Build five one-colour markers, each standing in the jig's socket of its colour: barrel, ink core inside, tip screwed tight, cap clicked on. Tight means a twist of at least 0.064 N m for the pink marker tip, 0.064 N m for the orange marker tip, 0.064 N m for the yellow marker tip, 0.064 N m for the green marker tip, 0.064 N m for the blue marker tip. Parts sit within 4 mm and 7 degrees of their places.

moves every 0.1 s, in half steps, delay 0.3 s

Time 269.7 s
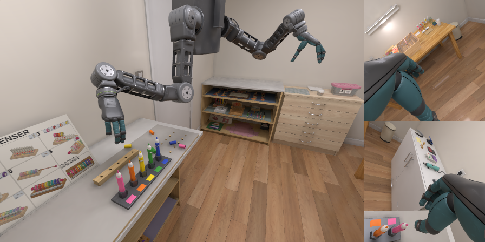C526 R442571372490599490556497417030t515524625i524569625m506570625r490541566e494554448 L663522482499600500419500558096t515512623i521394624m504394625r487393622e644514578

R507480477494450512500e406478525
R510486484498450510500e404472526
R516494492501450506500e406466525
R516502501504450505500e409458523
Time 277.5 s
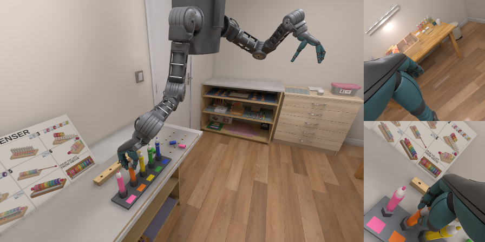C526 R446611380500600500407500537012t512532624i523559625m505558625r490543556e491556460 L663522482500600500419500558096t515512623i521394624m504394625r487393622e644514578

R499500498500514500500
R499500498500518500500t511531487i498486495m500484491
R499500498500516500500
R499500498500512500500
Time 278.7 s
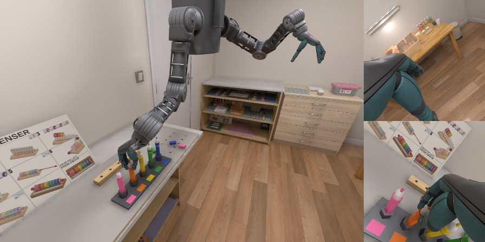C526 R446611380500600500407500536013t512531624i524560626m504559625r490543556e491556460 L663522482500600500419500558096t515512623i521394624m504394625r487393622e644514578

R499466503498406501500t502491500i500510500m502512500r500497506e428480592
R502462499499402498500t502495500i500506500m502507500r500497507e422470588
R500458500499404498500t501500500r500499506e412460577
R500460500498410501500t501501500m501500500r500500504e409450565
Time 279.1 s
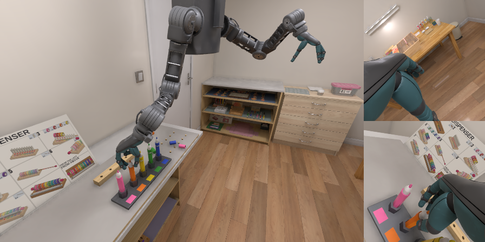C526 R446607380500600501402500480033t513522624i524571626m504570625r490541559e480555476 L663522482500600500419500558096t515512623i521394624m504394625r487393622e644514578

R500464500498420501500r500500503
R502470499499430498500
R500474500499442498500
R500478500499452498500
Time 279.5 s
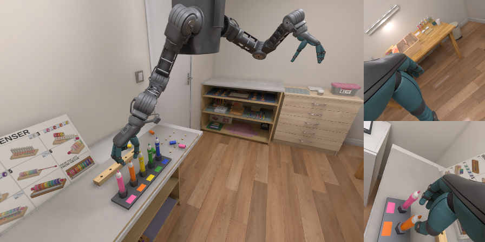C526 R446599380499600501433500426035t515522624i524572626m506572625r490540565e463545489 L663522482499600500419500558096t515512623i521394624m504394625r487393622e644514578

R500480500499466498500
R500482500499480498500
R500488500500490500500
hold
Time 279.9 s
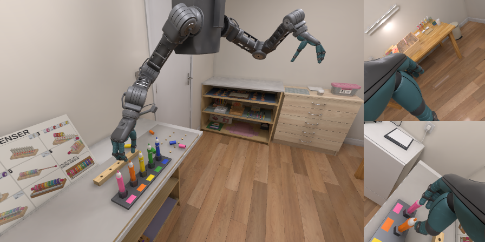C526 R446594380499600500463500407035t515522624i524572626m506572625r490540566e450536493 L663522482499600500419500558096t515512623i521394624m504394625r487393622e644514579

hold
hold
B499504500
B498515500
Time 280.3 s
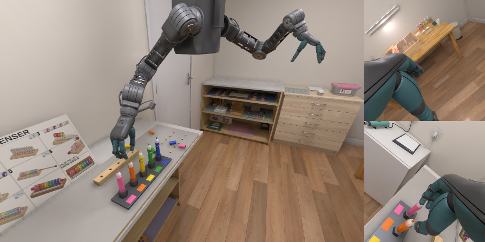C526 R446593380499600500467500406035t515522624i524572626m506572625r490540566e448534493 L663522482500600500419500558096t515512623i521394624m504394625r487393622e644514579

B495531500
B493546500
B491555500
B491558500
B491555500
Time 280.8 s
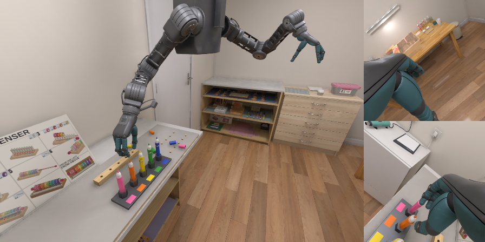C526 R450592387499600500467500406035t515522624i524572626m506572625r490540566e453534503 L666522489500600500419500558096t515512623i521394624m504394625r487393622e649514588

B493546500
B495532500
B498516500
hold
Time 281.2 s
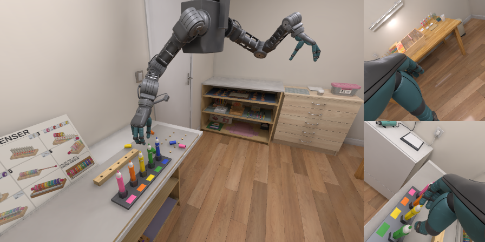C526 R460593408499600501467500406035t515522624i524572626m506572625r490540566e463534523 L677522510500600500419500558096t515512623i521394624m504394625r487393622e659514609

hold
hold
hold
hold
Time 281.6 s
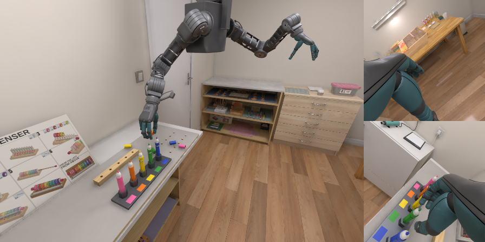C526 R463593414499600500467500406035t515522624i524572626m506572625r490540566e465534527 L680522516500600500419500558096t515512623i521394624m504394625r487393622e661514612

hold
R498500496500492500500t500501500i499499500m500499500
R496500491500480500500
R490500485500464500500
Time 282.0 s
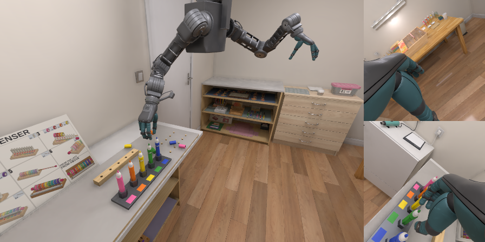C526 R463593413499600501467500406035t515522624i524572626m506572625r490540566e465534526 L680522515500600500419500558096t515512623i521394624m504394625r487393622e661514612

R490502478500450500500
R488502475500440500500
R487502473499436498500
R485502474499434498500
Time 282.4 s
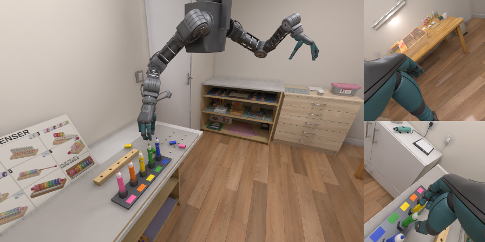C526 R462593411499600501489501401033t515523624i523571626m506571625r490540566e456527523 L680522515500600500419500558096t515512623i521394624m504394625r487393622e661514612

R485504474499434498500e463448431
R486504471498436501500e499508447
R489504472497436499500e527554454
R487506468499424498500e542568434
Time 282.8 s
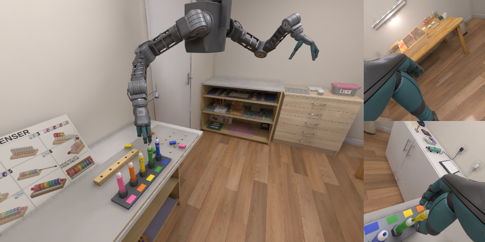C526 R459594405499600501535501406033t515523624i523571626m506571625r490540566e444511509 L680522515499600500419500558096t515512623i521394624m504394625r487393622e661514612

R483512464500414500500e536544399
R485516463498414501500
R485522467498424501500
R489540481500450500500
